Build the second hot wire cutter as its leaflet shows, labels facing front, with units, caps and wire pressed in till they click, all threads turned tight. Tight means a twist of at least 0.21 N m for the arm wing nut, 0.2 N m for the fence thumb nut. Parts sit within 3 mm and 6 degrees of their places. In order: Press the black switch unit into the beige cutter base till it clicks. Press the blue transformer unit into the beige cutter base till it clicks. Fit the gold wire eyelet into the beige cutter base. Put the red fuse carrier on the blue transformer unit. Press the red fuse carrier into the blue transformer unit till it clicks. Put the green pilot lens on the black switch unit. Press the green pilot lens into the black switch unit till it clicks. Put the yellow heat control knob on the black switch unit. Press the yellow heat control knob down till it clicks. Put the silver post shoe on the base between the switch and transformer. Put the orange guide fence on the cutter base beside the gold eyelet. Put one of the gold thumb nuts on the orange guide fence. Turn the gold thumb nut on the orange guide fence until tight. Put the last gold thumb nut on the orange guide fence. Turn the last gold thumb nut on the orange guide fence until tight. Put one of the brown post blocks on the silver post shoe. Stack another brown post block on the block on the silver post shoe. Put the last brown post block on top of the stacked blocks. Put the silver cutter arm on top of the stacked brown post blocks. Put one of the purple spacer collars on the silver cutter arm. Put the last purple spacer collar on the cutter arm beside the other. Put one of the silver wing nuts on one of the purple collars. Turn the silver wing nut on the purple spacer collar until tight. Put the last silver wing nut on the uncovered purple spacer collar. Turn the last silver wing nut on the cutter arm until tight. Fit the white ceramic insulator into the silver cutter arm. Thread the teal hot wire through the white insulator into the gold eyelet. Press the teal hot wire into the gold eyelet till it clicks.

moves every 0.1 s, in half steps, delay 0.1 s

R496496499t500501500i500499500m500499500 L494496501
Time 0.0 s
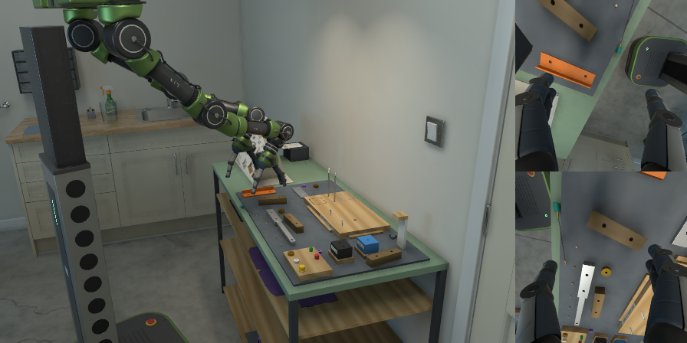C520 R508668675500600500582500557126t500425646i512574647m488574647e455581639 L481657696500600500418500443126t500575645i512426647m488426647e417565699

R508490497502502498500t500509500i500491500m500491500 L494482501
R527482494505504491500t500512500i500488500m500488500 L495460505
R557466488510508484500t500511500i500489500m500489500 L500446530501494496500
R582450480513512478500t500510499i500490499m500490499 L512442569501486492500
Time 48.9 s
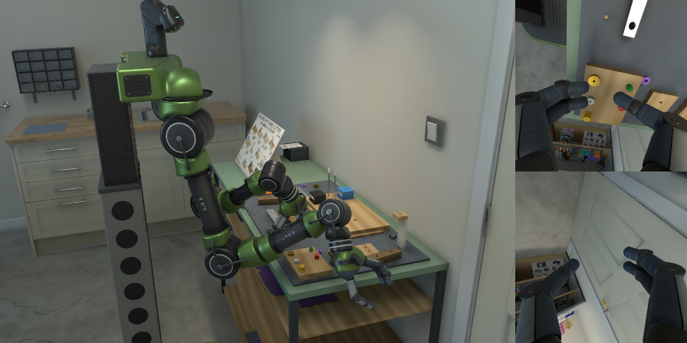C520 R576674498566574486561459568064t500459645i512540646m488540646e474664533 L525674572500600496594501535031t500525630i512477630m488476630e452659619

hold
hold
hold
hold
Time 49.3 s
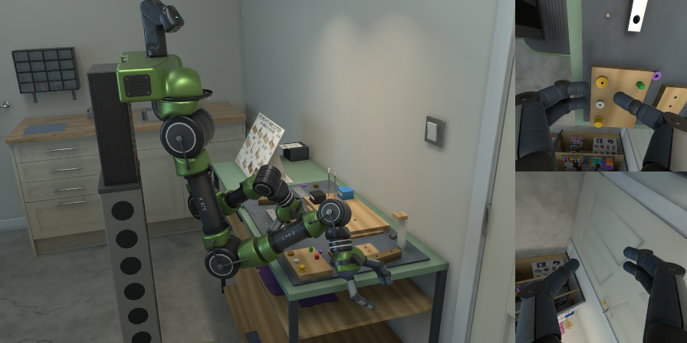C520 R576674498566574486561459568064t500459645i512540646m488540646e474664533 L523675570500600500596500527031t500525630i512477630m488476630e450659618

hold
L498500502
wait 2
L498518502
L500536500500498500500
L500546500
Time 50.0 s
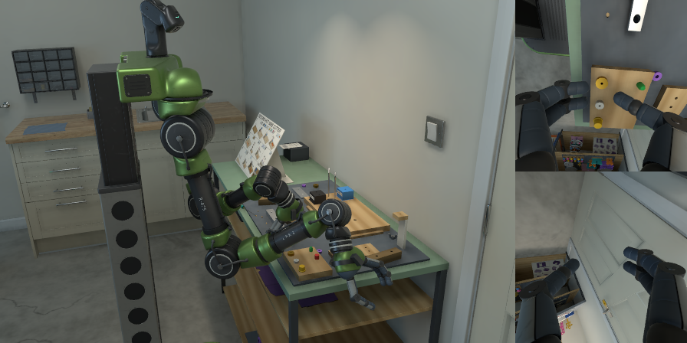C520 R576674498566574486561459568064t500459645i512540646m488540646e474664533 L523677571500600500596500527031t500525630i512477630m488476630e450659619

L500544500
L498538502500500500500
L498534502
L496522503
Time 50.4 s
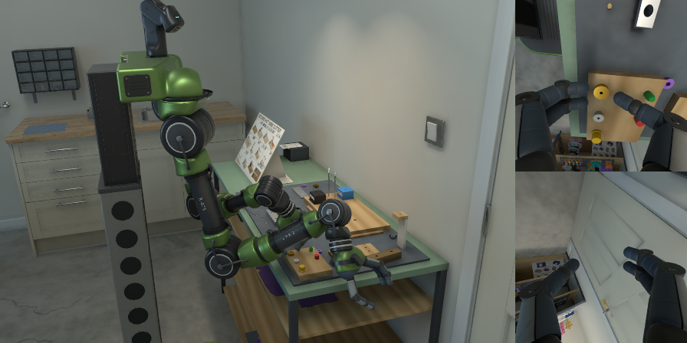C520 R576674498566574486561459568064t500459645i512540646m488540646e474664533 L524685570500600500596500527031t500525630i512477630m488476630e448660620

L498510500
hold
hold
Lt500497501i500504500m500504500
Lt500496501i500505500m500505500
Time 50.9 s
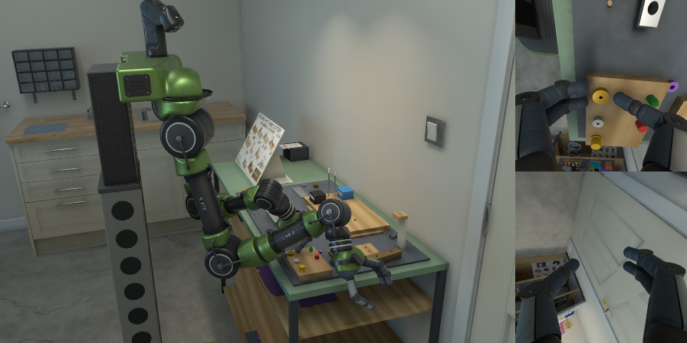C520 R576674498566574486561459568064t500459645i512540646m488540646e474664533 L524686571500600500596500527031t500524629i512477630m488476630e448661621

hold
Lt500495500i500505500m500505500
Lt500495500i500505500m500505500
Lt500495500i500505500m500505500
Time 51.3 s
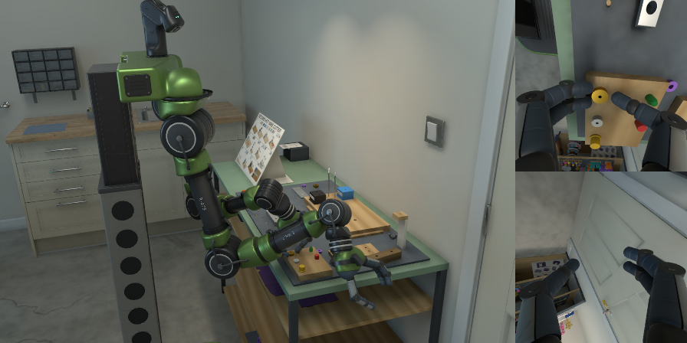C520 R576674498566574486561459568064t500459645i512540646m488540646e474664533 L524686571501600500596499528022t500521629i512482630m488482630e448661621

Lt500495500i500505500m500505500
Lt500495500i500505500m500505500
Lt500500501i500505500m500500501
Lt500499499i500500499m500501499
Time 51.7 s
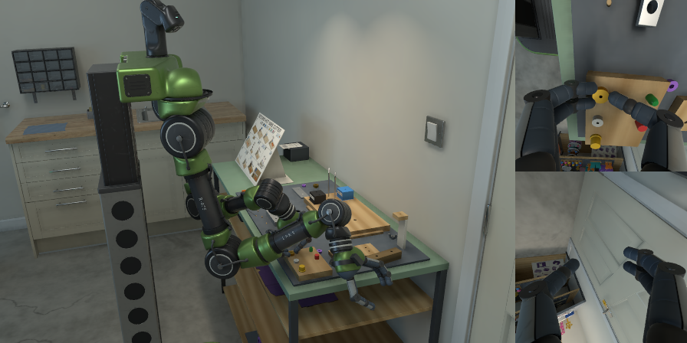C520 R576674498566574486561459568064t500459645i512540646m488540646e474664533 L524686570500600500596500527014t500518630i512487631m488486631e448661621

Lt500497498i500501498m500502498
hold
hold
hold
L496494501
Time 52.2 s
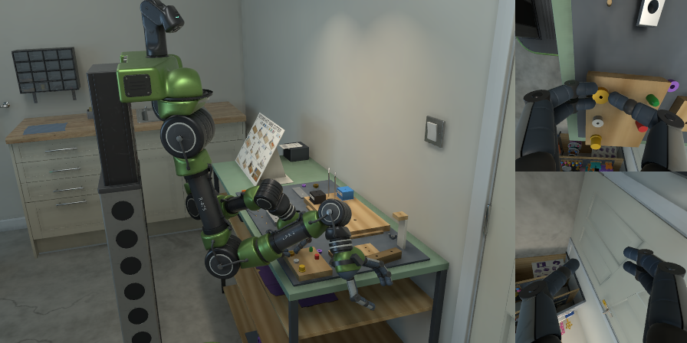C520 R576674498566574486561459568064t500459645i512540646m488540646e474664533 L524686570500600500596500527014t500518629i512487630m488486630e448661621

L496486501
L496478501
L498472502
L501468504m500503499
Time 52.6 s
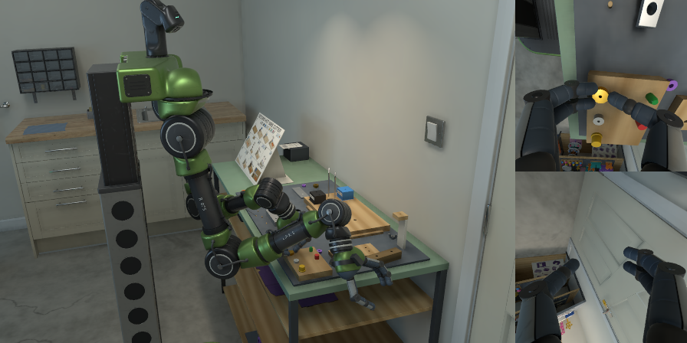C520 R576674498566574486561459568064t500459645i512540646m488540646e474664533 L524685570500600500596500527013t500517628i512487630m488486630e448661621

L507466509500498500500
L531470532500492500500i500501500
L561478558500486500500
L582484579500480500500
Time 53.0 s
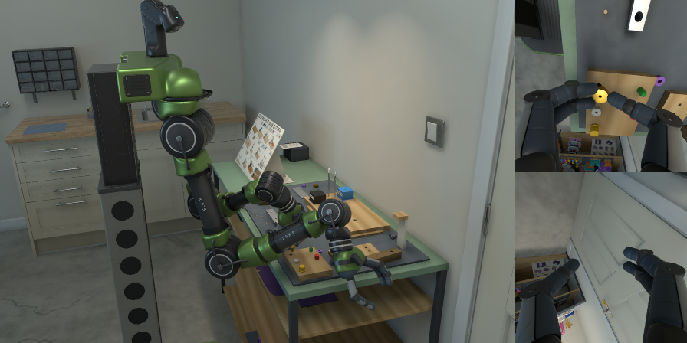C520 R576674498566574486561459568064t500459645i512540646m488540646e474664533 L525680572500600500596500529013t500517628i512487630m488486631e450660620

L589486586500478500500
L589488588500478500500m500504498
L589488586500478498500
R496496501 L589488586502478498500
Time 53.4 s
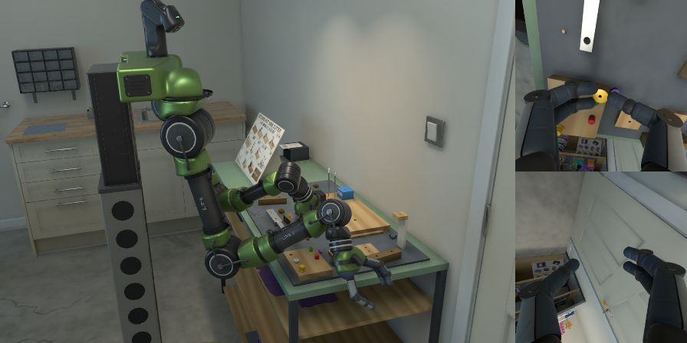C520 R576674498566574486561459568064t500459645i512540646m488540646e474664533 L540677586499600500592501540013t500517628i512488630m488486631e458657621

L589486586502478498500
L589486588502478500500
L591486588500478500500
L589488586500478498500
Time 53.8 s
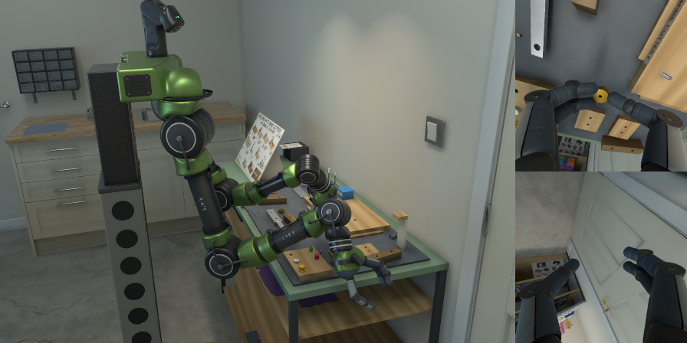C520 R576674498566574486561459568064t500459645i512540646m488540646e474664532 L557675601499600500585501552013t500517628i512488630m488486631e469653623

L589488586500478498500
L589486586502478498500
L589488586502478498500
L584498581500480498500
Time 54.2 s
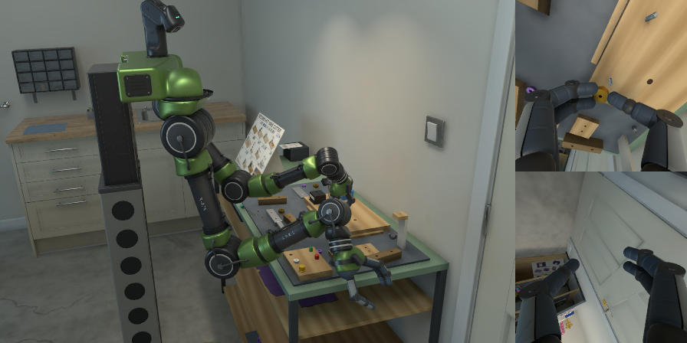C520 R576674498566574486561459568064t500459645i512540646m488540646e474664532 L573674616499600500578501563013t500517628i512488630m488486631e481646627

L575512572500482498500
L550530549
L522538525
L503532508
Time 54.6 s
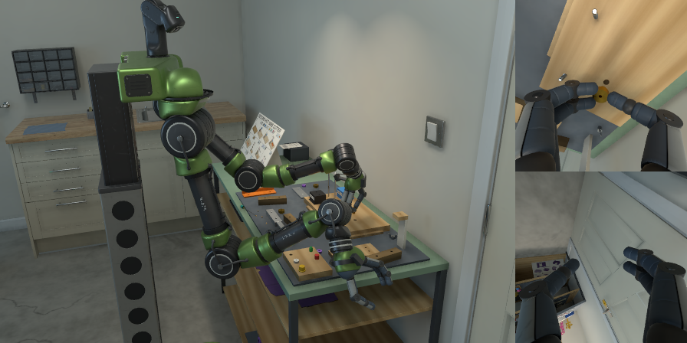C520 R576674498566574486561459568064t500459645i512540646m488540646e474664532 L587675628499600500570501571012t500517628i512488630m488486631e491638631

hold
hold
hold
hold
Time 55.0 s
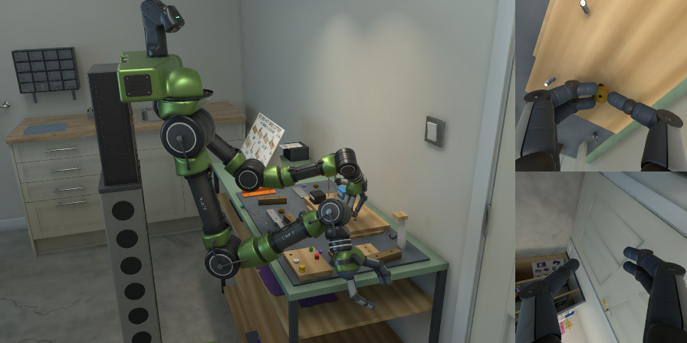C520 R576674498566574486561459568064t500459645i512540646m488540646e474664533 L587680629500600500570500571012t500517628i512488630m488486631e491638631

L498506502483500510500
L498510502469500521500
L499508504469500521500
hold
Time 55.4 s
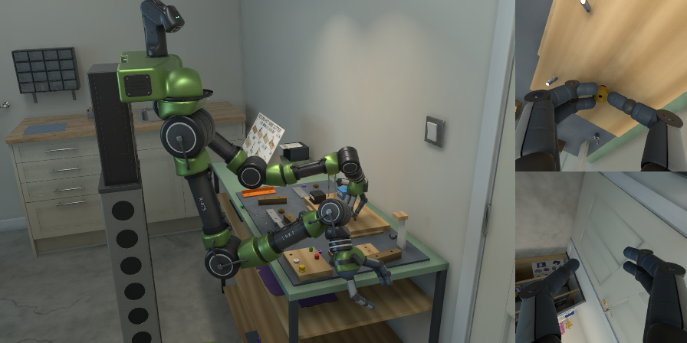C520 R576674498566574486561459568064t500459645i512540646m488540646e474664532 L587681629493599490570513571012t500517628i512488630m488486631e493636633

L498504500
L496506501
L496510501
L496510503
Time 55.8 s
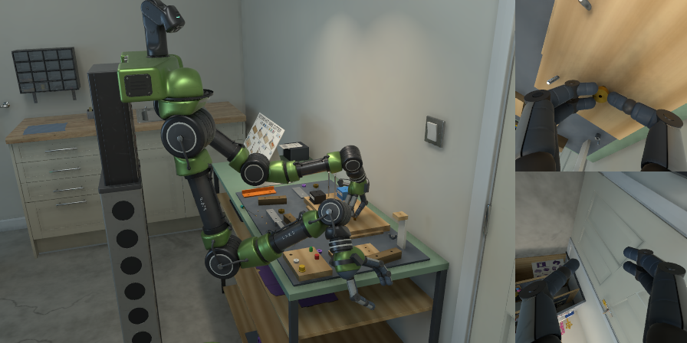C520 R576674498566574486561459568064t500459645i512540646m488540646e474664532 L587682629489598484569518570012t500517628i512488630m488486631e495634635

L498510502
hold
hold
hold
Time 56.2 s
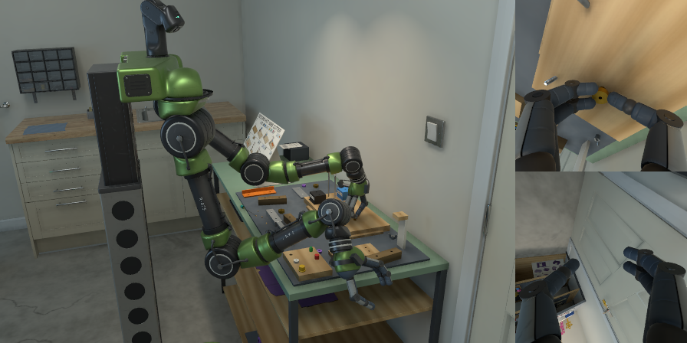C520 R576674498566574486561459568064t500459645i512540646m488540646e474664532 L587683629490598484569518570013t500517628i512488630m488486630e495634635

hold
L494494503
L494486503
L496478503
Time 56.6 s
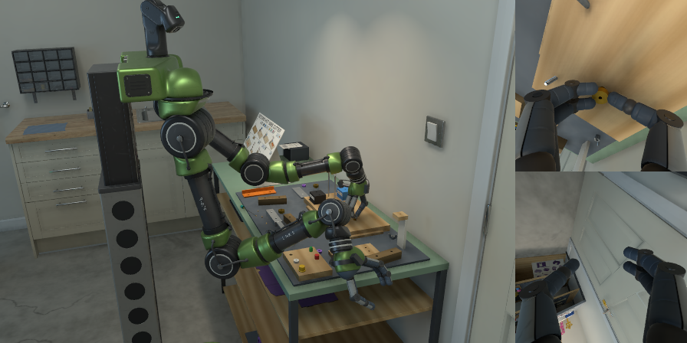C520 R576674498566574486561459568064t500459645i512540646m488540646e474664532 L587683629489598484569518570013t500517628i512488630m488486630e495634635

L498474500t500499501i500500501m500503498
L498478500
hold
Lt500499500i500501500
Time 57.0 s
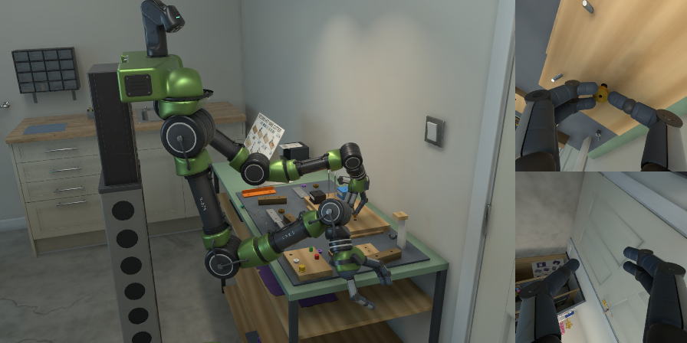C520 R576674498566574486561459568064t500459645i512540646m488540646e474664532 L587679629490598484569518570013t500517630i512487631m488487630e495634635

Li500502499
Lm500502500
L498500500500500502500t500498499
L498506500504500512500
